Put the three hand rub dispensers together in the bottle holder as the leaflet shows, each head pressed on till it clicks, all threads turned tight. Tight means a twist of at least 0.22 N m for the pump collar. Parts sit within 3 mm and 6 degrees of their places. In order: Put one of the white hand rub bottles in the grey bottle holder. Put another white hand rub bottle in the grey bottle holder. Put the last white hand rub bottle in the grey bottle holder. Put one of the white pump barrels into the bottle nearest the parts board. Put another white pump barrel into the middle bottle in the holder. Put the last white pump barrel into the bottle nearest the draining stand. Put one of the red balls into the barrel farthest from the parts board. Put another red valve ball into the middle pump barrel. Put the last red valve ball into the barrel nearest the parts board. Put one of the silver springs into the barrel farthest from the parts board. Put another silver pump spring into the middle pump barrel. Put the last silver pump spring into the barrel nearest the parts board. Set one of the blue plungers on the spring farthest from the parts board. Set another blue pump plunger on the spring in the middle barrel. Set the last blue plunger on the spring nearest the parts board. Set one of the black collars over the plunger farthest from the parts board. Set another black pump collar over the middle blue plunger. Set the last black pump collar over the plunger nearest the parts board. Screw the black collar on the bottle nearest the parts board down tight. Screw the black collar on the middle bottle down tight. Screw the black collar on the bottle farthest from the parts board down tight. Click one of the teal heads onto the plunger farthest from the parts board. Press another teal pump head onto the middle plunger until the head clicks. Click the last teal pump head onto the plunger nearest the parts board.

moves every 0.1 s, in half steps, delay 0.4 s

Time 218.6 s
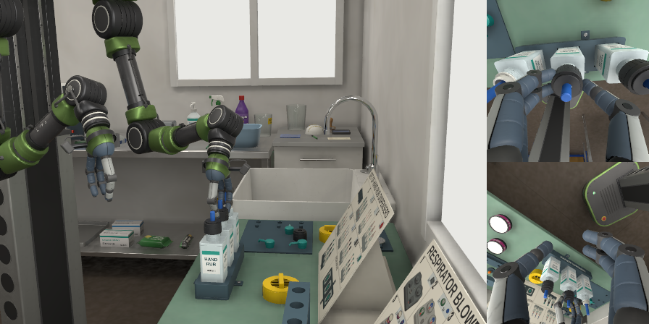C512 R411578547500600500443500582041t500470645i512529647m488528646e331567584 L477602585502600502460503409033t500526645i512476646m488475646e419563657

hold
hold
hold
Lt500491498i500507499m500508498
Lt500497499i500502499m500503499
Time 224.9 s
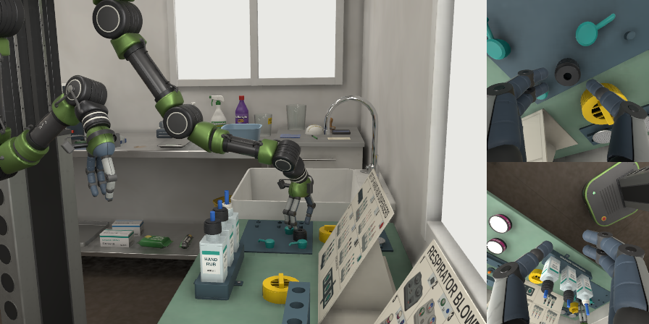C512 R412578547500600500443500582041t500470645i512529647m488528646e331567584 L537633647499600499571502571053t500535645i512465646m488465646e447552661

Li500499500m500499500
hold
hold
Lt500495500i500505500m500505500
hold
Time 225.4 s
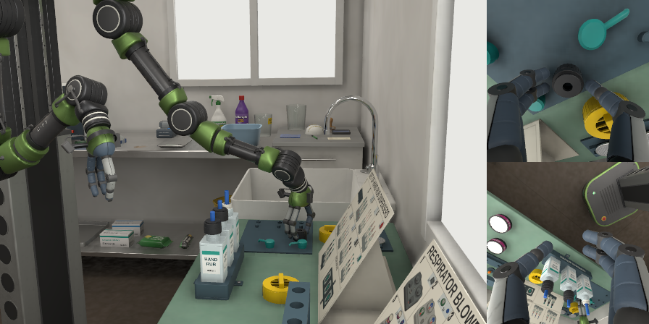C512 R412578547500600500443500582041t500470645i512529647m488528646e331567584 L537641647498600499570502571049t500533645i512467647m488467646e450550659

Li500505500
Lt500495500i500505500m500505500
Lt500495500i500505500m500505500
Lt500495500i500505500m500505500
Lt500501500i500501500m500505500
Lt500497499i500503499m500502499
Lt500492497i500506498m500505498
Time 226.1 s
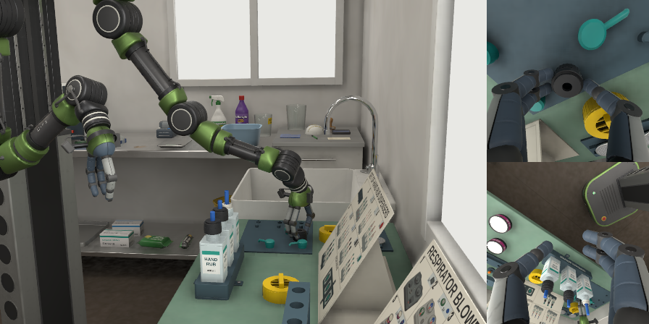C512 R412578547500600500443500582041t500470645i512529647m488528646e331567584 L537641647499600499570502571039t500528645i512473647m488472646e450550659

Lt500485496i500509498m500507498
L497488501t500486496i500510498m500509498
L497474501
L490460493i500511497m500510497
L474454479500502500500
L449444461500504500500
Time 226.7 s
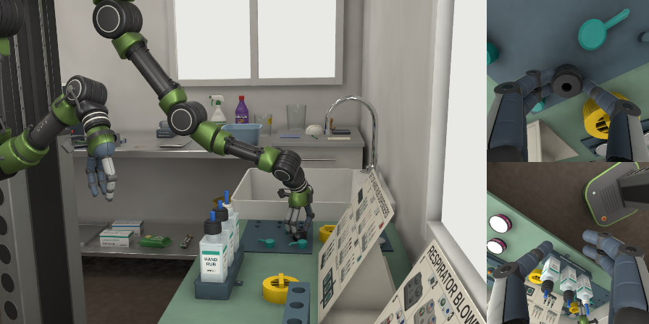C512 R412578547500600500443500582041t500470645i512529647m488528646e331567584 L537641647498600499570502571034t500526645i512475647m488475646e450550659

L430424446500508500500
L414404432500512500500
L406392426500514500500
L403386423501514503500
L402384422501516503500
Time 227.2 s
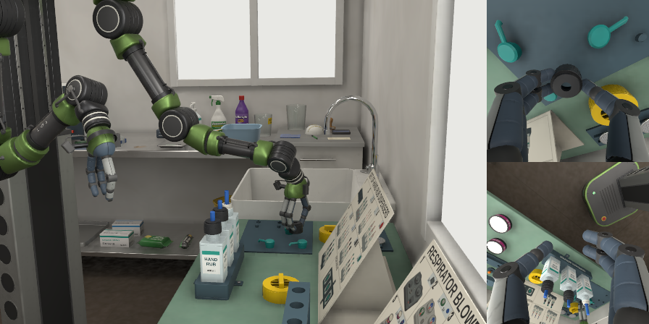C512 R412578547500600500443500582041t500470645i512529647m488528646e331567584 L532632643499600499572502570034t500525645i512474647m488475646e443554660

L401384419499516502500
L399386418499516502500
L399392418499516502500
L397400418499514502500
L404422425499512502500
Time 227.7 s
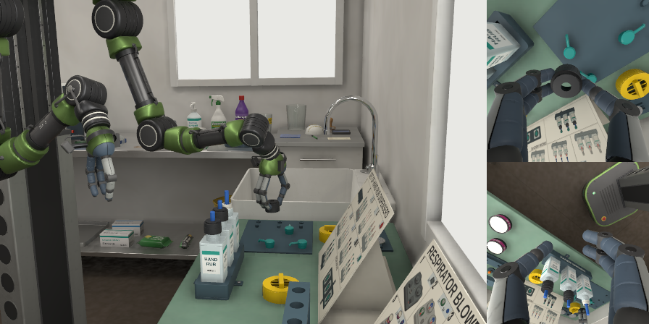C512 R411578547500600500443500582041t500470645i512529647m488528646e331567584 L513608627499600499579501562034t500525645i512474647m488475646e426562660

L415448435
L437474451501506503500
L458494467
L478502481
L490504493
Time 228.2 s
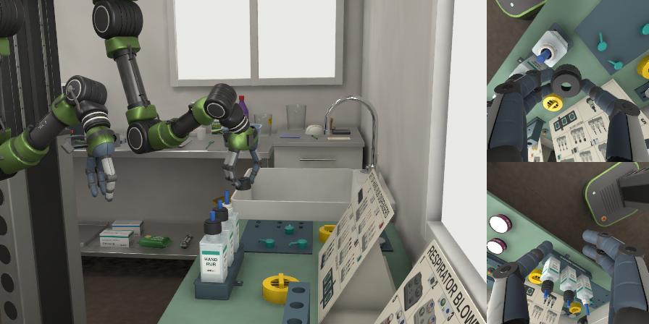C512 R411578547500600500443500582041t500470645i512529647m488528646e331567584 L491587609499600499585501553034t500525645i512475647m488475646e419563656

hold
hold
hold
hold
hold
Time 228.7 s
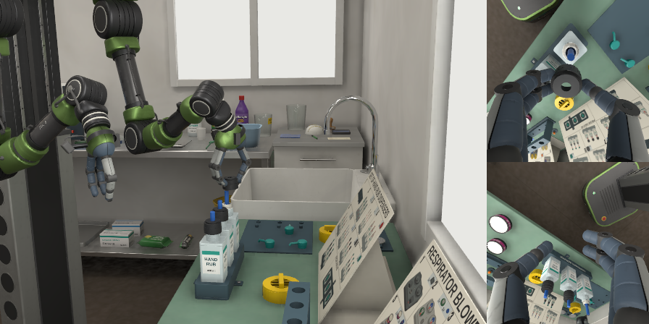C512 R412578547500600500443500582041t500470645i512529647m488528646e331567584 L484586603498600499586502552034t500525645i512475647m488475646e417563654

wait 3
L494500513
L492502523499500502500
L488506532500500504500
L488512532
L487520527500500504500
L491528520
L495532511
L497534505
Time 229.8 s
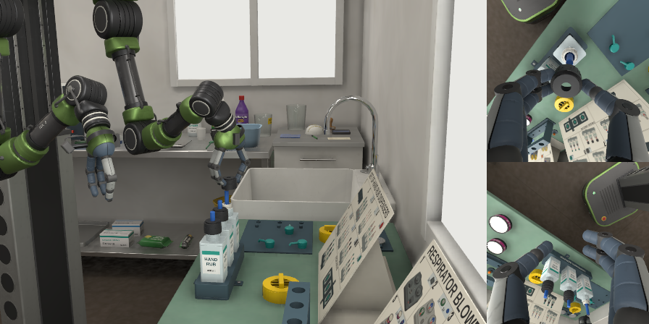C512 R412578547500600500443500582041t500470645i512529647m488528646e331567584 L483587606497600499586503552034t500525645i512475647m488475646e416564656

L497528501
L497522501
L497516501
L499514502
L499516502
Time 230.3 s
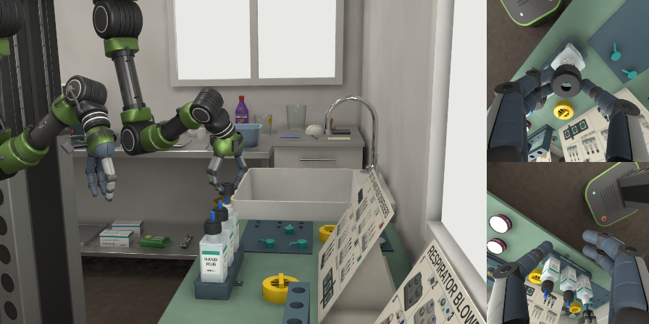C512 R412578547500600500443500582041t500470645i512529647m488528646e331567584 L482593610495600499586505552034t500525645i512475647m488475646e413565660

L499520502
L497524501
L497524501
L497520501
L499516502500506500500
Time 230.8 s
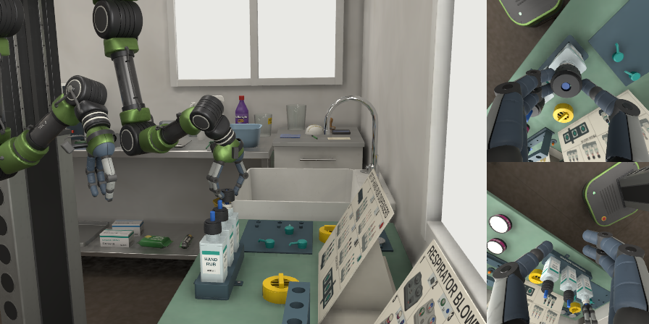C512 R412578547500600500443500582041t500470645i512529647m488528646e331567584 L482597610495600499586505552034t500525645i512475647m488475646e412565661

L498512499500538500500
L498506499500576500500
L497504501500602500500
L497504501501612498500t500490498i500511497
L500504500499616497500
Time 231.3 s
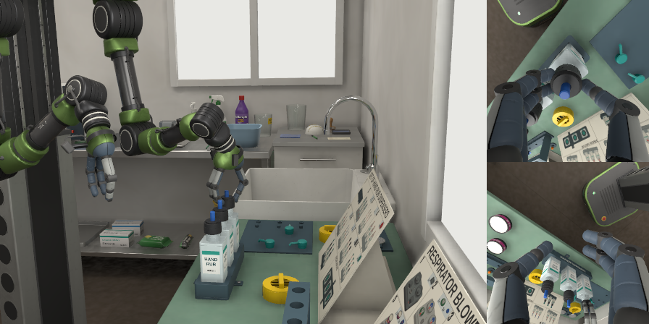C512 R412578547500600500443500582041t500470645i512529647m488528646e331567584 L482602610495600499586505551033t500525645i512475647m488475646e411566662

L500502500499610497500
L499502502498578499500
L501502503498542499500
hold
hold
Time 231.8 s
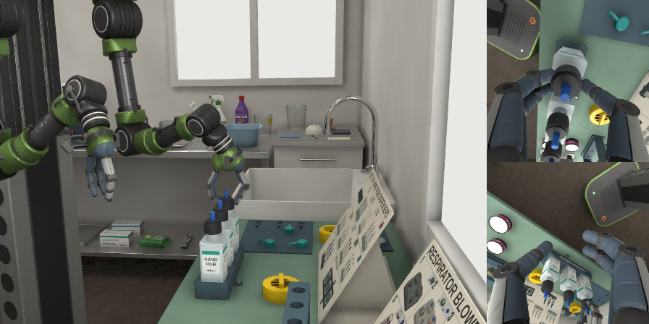C512 R411578547500600500443500582041t500470645i512529647m488528646e331567584 L481602610495600503600505494033t500525645i512475646m488474646e406567668

hold
Lt500492498i500508498m500508498
Lt500497499i500503499m500503499
Lt500501500i500499500m500499500
Lt500502500i500498500m500498500
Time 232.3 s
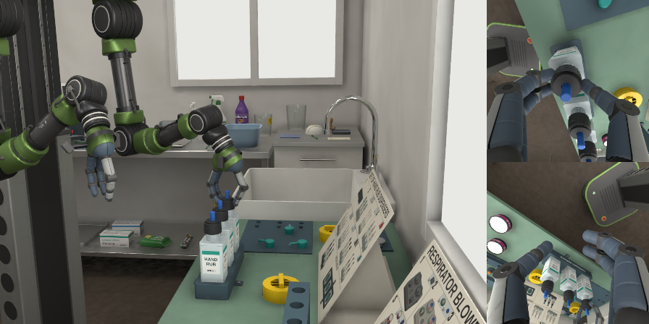C512 R411578547500600500443500582041t500470645i512529647m488528646e331567584 L482602610497600504588504452033t500525645i512475646m488475646e404567670

Lt500503500i500497500m500497500
Lt500504500i500496500m500496500
Lt500509500i500491500m500491500
Li500493500
L497498501m500495500
Lm500499500
L497496501
L497482501
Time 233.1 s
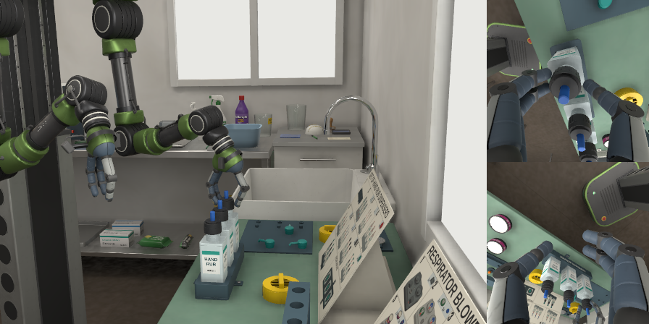C512 R412578547500600500443500582041t500470645i512529647m488528646e331567584 L482603610497600504588504452047t500532645i512468646m488468646e404567670

L497464501
L498444499
L499432502
L498434504
L499442511500496500500
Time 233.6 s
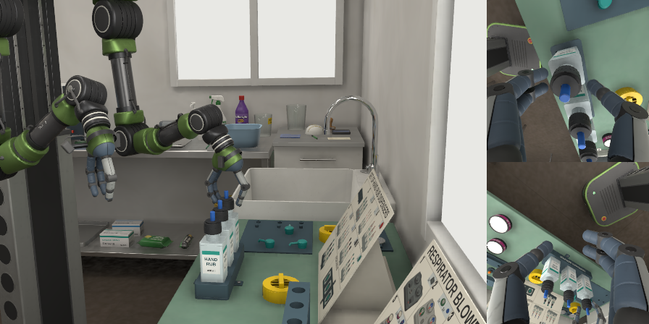C512 R412578547500600500443500582041t500470645i512529647m488528646e331567584 L481601610497600504588504452054t500536645i512465646m488465646e404567670

L502454529500486500500
L505464555500472500500
L511466591498454499500
L515466617497440497500
L517464635497426497500
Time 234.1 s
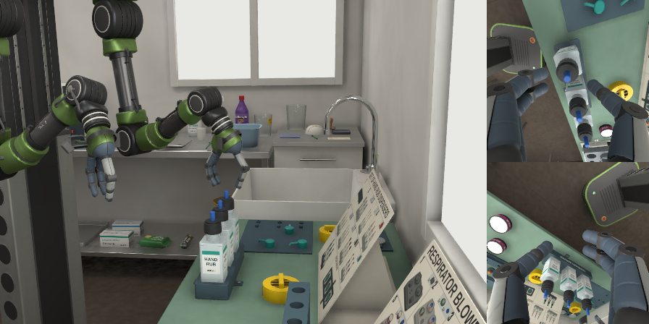C512 R412578547500600500443500582041t500470645i512529647m488528646e331567584 L482588611498600504588504453054t500536645i512465646m488465646e407567668

L517468644497420497500
L516474642500424496500
L516480633500432496500
L513488607502450496500
L508494583501466498500
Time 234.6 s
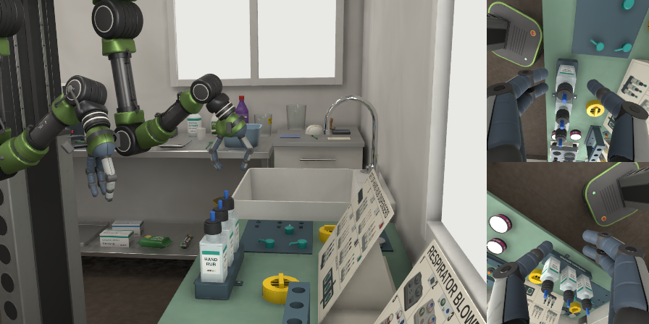C512 R412578547500600500443500582041t500470645i512529647m488528646e331567584 L484582629498600501599502485054t500536645i512465646m488465646e404567672

L505500555503482499500
L504502535
L501500518
hold
hold
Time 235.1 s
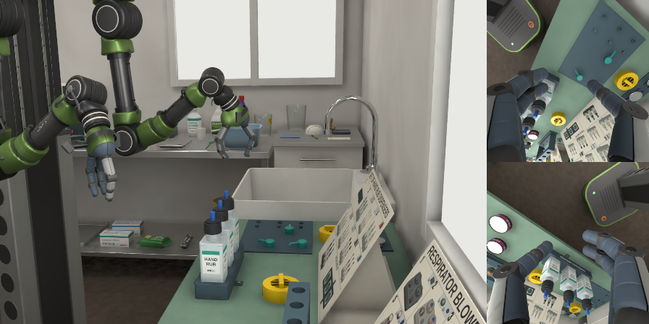C512 R412578547500600500443500582041t500470645i512529647m488528646e331567584 L488578655500600499595500530054t500536645i512465646m488465646e402568675

hold
R497498501
R497490501e500490500 L497490501e500490500
R497474501e500474500 L497474501e500474500
R497454501e503458499 L500454500e503458499
R497440501e507450499 L500440500e507450499
R497438501e508448497 L497438501e507448499
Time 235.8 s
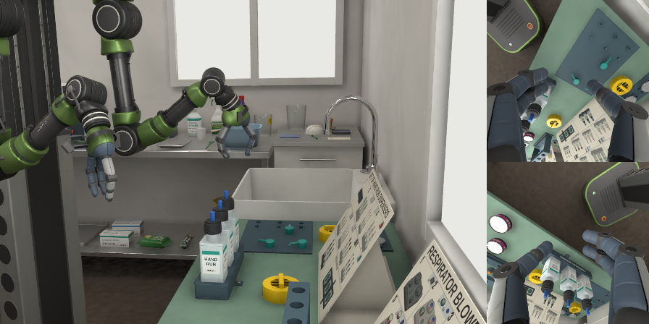C512 R412578547500600500443500582041t500470645i512529647m488528646e331567584 L488578660500600500594500534054t500536645i512465646m488465646e401568675

R498442499e505450498 L497442501e504448500
R498446499e504450500 L497446501e503448499
R499450502e502450501 L497448501e500448500
R499460502e495448502 L497458501e495450502
R497476501e492462503 Le493464501
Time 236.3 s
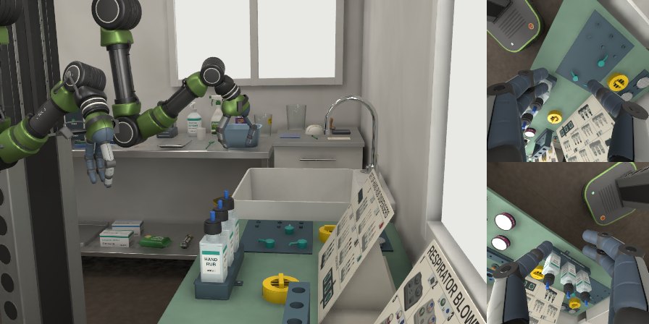C512 R411569547500600500443500582041t500470645i512529647m488528646e332559584 L488569660500600500594500534054t500536645i512465646m488465646e402560675

hold
hold
hold
hold
R512498512t500492500i500508500m500509501
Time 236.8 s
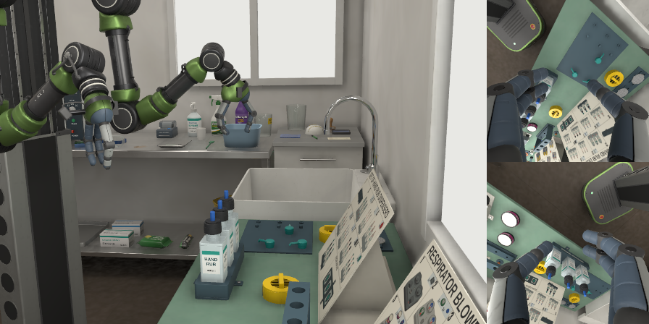C512 R412560547500600500443500582041t500470645i512529647m488528646e331548584 L488559660500600500594500534054t500536645i512465646m488465646e402549675

R527496528502496501500
R551500548504492502500 L497498501
R571506566506486505500m500503500
R592516582508480506500
R605524592510476507500
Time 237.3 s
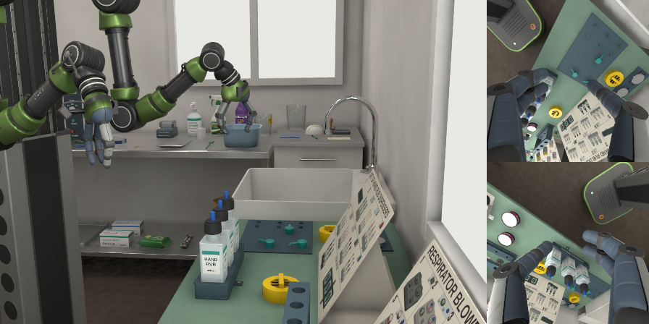C512 R412559547500600500443500582042t500470645i512529647m488529646e331548584 L488559660500600500594500534054t500536645i512465646m488465646e401548675

R611530599511472509500
R611536599511470509500
R611540599511470509500
R611544599511470509500
R609550598512468512500
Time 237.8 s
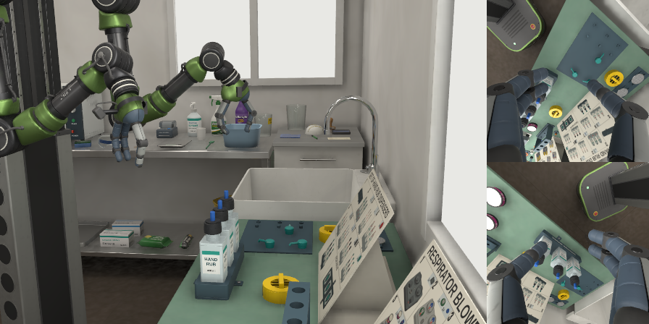C512 R428562562496600504435494575057t500462645i512536647m488537647e345548581 L488559660500600500594500534054t500536645i512465646m488465646e401548675

R608554596510468511500
R607560593510470511500
R603566591508472510500
R595570585507476508500
R586572577506480507500
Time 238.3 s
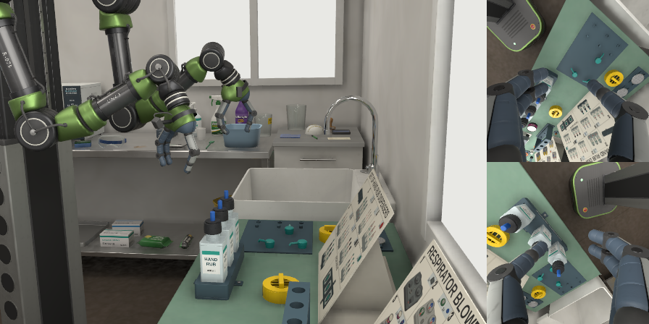C512 R453571583485598509420482558057t500462645i512536647m488537647e367545583 L488559660500600500594500534054t500536645i512465646m488465646e401548675

R567564559505486504500
R549554542504492502500
R528540526
R516526514
R506514505
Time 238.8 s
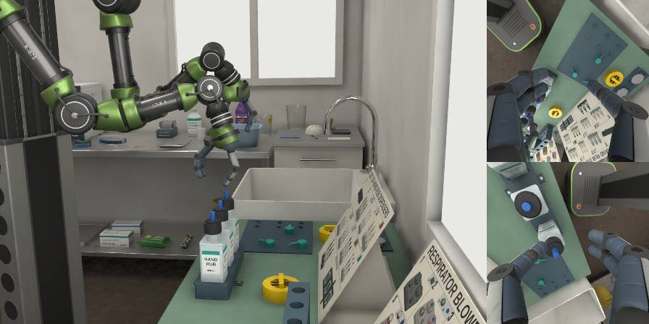C512 R475585603474596511413472539057t500462645i512536647m488537647e389535589 L489559660500600500594500534054t500536645i512465646m488465646e401548675

hold
hold
hold
R494512499t500504500i500497500m500496500
R492528498t500503500m500497500
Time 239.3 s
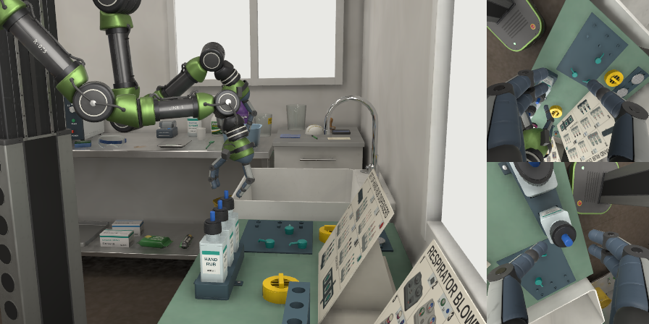C512 R482594609472595511412470536057t500462645i512536647m488537647e397529593 L489559660500600500594500534054t500536645i512465646m488465646e401548675

R492542498t500503500i500497500m500497500
R495546497t500503500i500498500m500497500
R495538497499498497500t500506499i500495499m500495499
R496526498t500501500i500499500m500499500
Rt500499500
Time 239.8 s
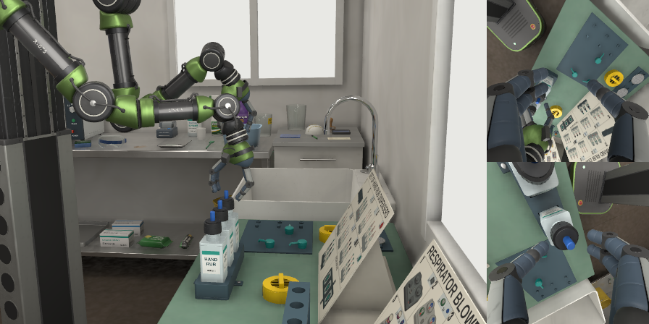C512 R482597610473596511412470536053t500465645i512534647m488534647e397529593 L489559660500600500594500534054t500536645i512465646m488465646e401548675

R498504499500500500500m500502500
hold
hold
hold
Rt500504500i500496500m500496500
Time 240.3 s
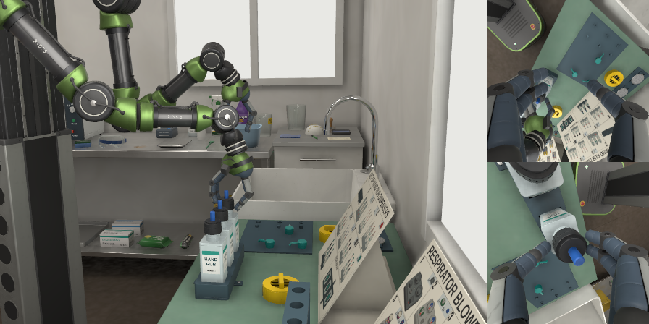C512 R481604609473596510411471535048t500467645i512532647m488532647e397529593 L489559660500600500594500534054t500536645i512465646m488465646e401548675

R496498500t500505500i500495500m500495500
Ri500495500
Rt500505500i500495500m500495500
Rt500505500i500495500m500495500
Rt500499500i500500499m500495500
Rt500503499i500497499m500498499
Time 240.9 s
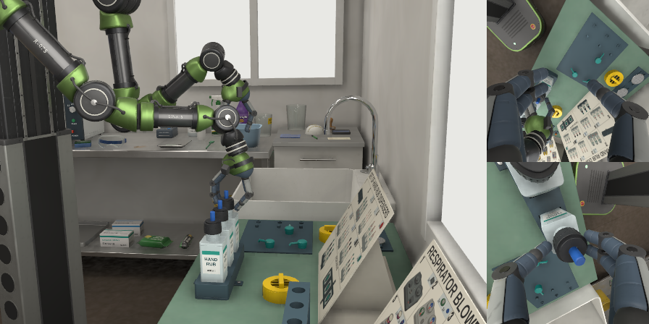C512 R482604609473596511411471535045t500469645i512530647m488531647e398529593 L489559660500600500594500534054t500536645i512465646m488465646e401548675

Rt500510497i500492498m500493498
Rt500517495i500488497m500490497
Rt500513497i500490498m500492498
R496498498500504500500i500490498m500491498
R496498498500526500500i500489498
R495500496500556500500t500512497m500490498
R495500496500590500500i500489497
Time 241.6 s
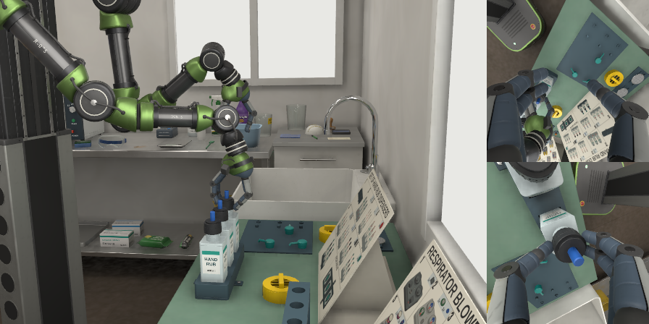C512 R481604609473596511411471535037t500473645i512527646m488526646e397529593 L489559660500600500594500534054t500536645i512465646m488465646e401548675

R494500495500616500500t500513496
R491500496500632500500t500514496i500488497m500489497
R491500496500640500500t500516495i500487496m500488496
R492500498500642500500i500486496
R491500500500642500500
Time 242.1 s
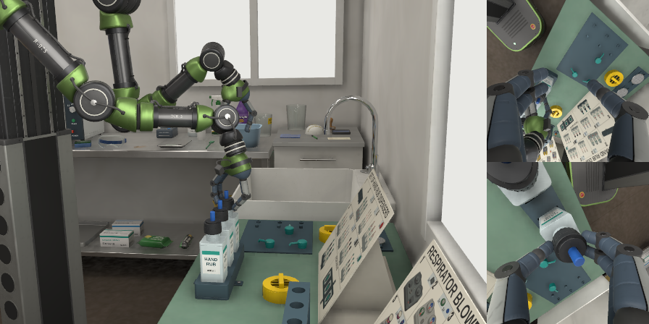C512 R481604609476596516420471552036t500473645i512527647m488526646e397529593 L489559660500600500594500534054t500536645i512465646m488465646e401548675

R493500501500640500500m500488497
R493500501500640500500
R495500502500638500500
R494500504502634501500
R496500505503632499500
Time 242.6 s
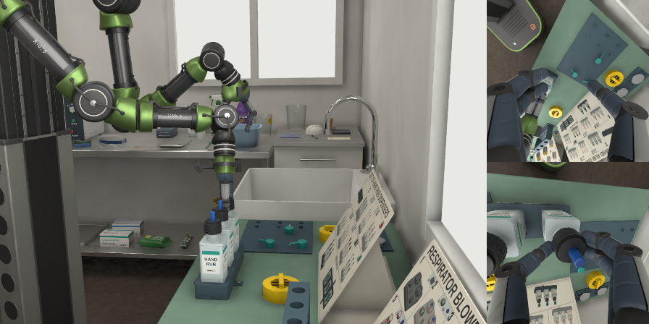C512 R481604609504596529511471595036t500473645i512526646m488526646e397529593 L489559660500600500594500534054t500536645i512465646m488465646e401548675

R496500505503630499500
R498500504502630501500
R498500504502630501500
R500500504501634498500
R500500504501636498500
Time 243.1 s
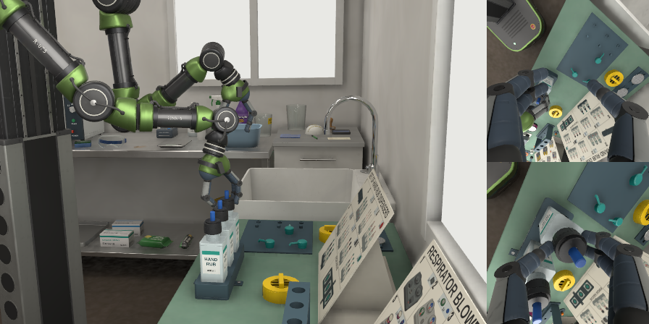C512 R480605610527596512587471540036t500473645i512526646m488526646e397529593 L488559660500600500594500534054t500536645i512465646m488465646e401548675

R501500503501640498500
R502500501501640498500
R502500501501642498500
R502500501501640498500
R502500501501628498500
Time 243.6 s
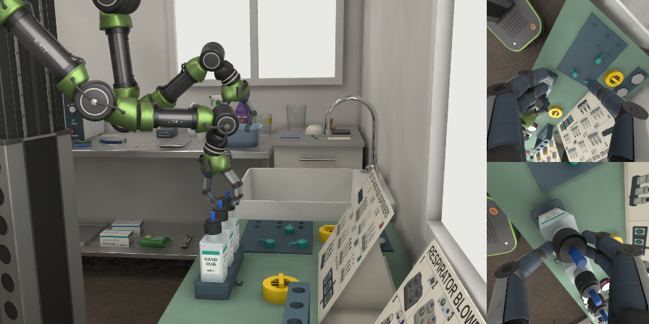C512 R480605610526596486586470458036t500474645i512526646m488526646e398529593 L489559660500600500594500534054t500536645i512465646m488465646e401548675

R501500498501608498500
R499500497501570498500
hold
hold
hold
